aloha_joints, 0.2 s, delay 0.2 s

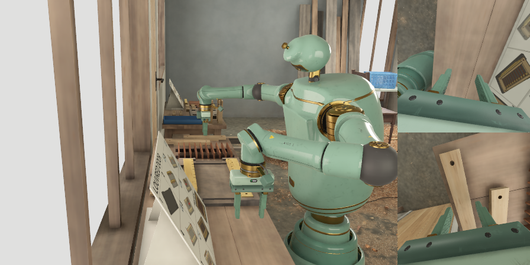R joints 71 82 -62 76 119 -103 25, 449 -610 48, 0 0 -100, -1 100 0, 54. L joints 93 81 -82 127 122 -108 -10, 399 362 84, 0 0 -100, 100 1 0, 56. Torso joints 229. Base. Camera 598 1220 553, -6 -96 -27, -100 6 2
[1.626, 1.420, -1.439, 2.209, 2.136, -1.891, -0.169, 0.51, 1.246, 1.424, -1.089, 1.324, 2.072, -1.804, 0.439, 0.49, 0.229, 0.000, 0.000, 0.000]

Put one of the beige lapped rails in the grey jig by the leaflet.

[1.627, 1.419, -1.439, 2.209, 2.136, -1.892, -0.168, 0.51, 1.213, 1.410, -1.097, 1.298, 2.056, -1.749, 0.399, 0.49, 0.229, 0.000, 0.000, 0.000]
